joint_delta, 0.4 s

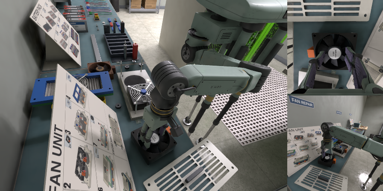R joints -91 105 80 87 75 100 -103, 606 387 53, 0 0 -100, 97 25 0, 59. Torso joints 566. Base. Camera 769 623 513, -29 -65 -70, -94 31 9

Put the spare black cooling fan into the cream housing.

R498496504505504495498500 B500500500
